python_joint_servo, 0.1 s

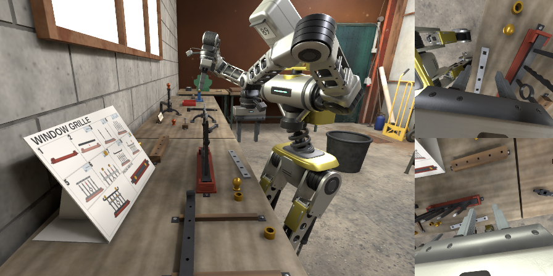R joints 129 67 -90 119 -69 110 -104, 341 -283 324, 19 -7 -98, -35 -94 -1, 38. L joints 123 20 -110 127 -68 67 -11, 279 40 154, 0 1 -100, 95 -31 -1, 54. Torso joints 417. Base. Camera 729 725 408, -37 -88 -30, -92 38 1
right.servo_j([2.253, 1.161, -1.562, 2.085, -1.201, 1.920, -1.818])
right.gripper.move(0.038)
left.servo_j([2.148, 0.340, -1.922, 2.215, -1.184, 1.170, -0.187])
left.gripper.move(0.054)
torso.move(0.417)
base.move(0.000, 0.000, 0.000)

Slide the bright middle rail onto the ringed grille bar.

right.servo_j([2.257, 1.280, -1.540, 2.100, -1.223, 1.981, -1.915])
left.servo_j([2.081, 0.164, -1.938, 2.156, -1.262, 1.090, -0.052])
